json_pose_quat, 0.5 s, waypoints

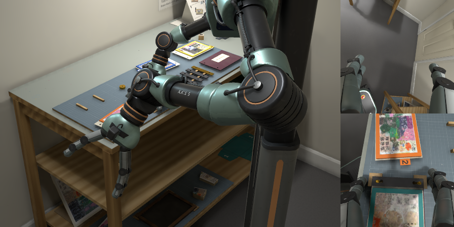R 322 -332 32, 34 43 -84, 83 -56 5, 126, tips 0 -73 146, 12 70 147, -12 74 147. L 379 409 282, 55 31 -77, 80 -44 40, 126, tips 0 75 145, 12 -74 147, -12 -74 147. Base. Camera 186 1311 1008, 2 -85 -53, -100 -3 1
{"right": {"position": [0.322, -0.332, 0.032], "rotation": [0.113, -0.842, -0.458, -0.261], "gripper": 0.126, "thumb": [0.000, -0.073, 0.146], "index": [0.012, 0.070, 0.147], "middle": [-0.012, 0.074, 0.147]}, "left": {"position": [0.379, 0.409, 0.282], "rotation": [0.029, 0.780, 0.528, 0.335], "gripper": 0.126, "thumb": [0.000, 0.075, 0.145], "index": [0.012, -0.074, 0.147], "middle": [-0.012, -0.074, 0.147]}, "base": [0.000, 0.000, 0.000]}

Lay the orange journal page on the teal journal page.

{"right": {"position": [0.323, -0.333, 0.038], "thumb": [0.000, -0.073, 0.145], "index": [0.012, 0.072, 0.146], "middle": [-0.012, 0.072, 0.146]}, "left": {"position": [0.379, 0.409, 0.283]}}
